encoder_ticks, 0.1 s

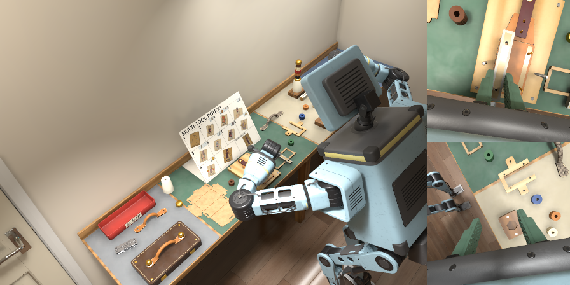R joints 110 60 -63 102 -78 96 -35, 505 -298 1024, 6 32 -95, 98 -21 -1, 60. L joints 100 50 -78 126 -119 91 76, 473 209 878, 32 3 -95, 6 -100 -1, 18. Torso joints 392. Base. Camera -365 1059 2213, 59 -43 -68, -66 -74 -11
3300,2733,1336,3203,1161,3140,1651,60,3181,2619,1162,3477,692,3084,2910,18,392,0,0,2048

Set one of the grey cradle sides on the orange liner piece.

3301,2733,1336,3204,1161,3140,1652,60,3166,2620,1153,3472,673,3073,2909,13,392,0,0,2048
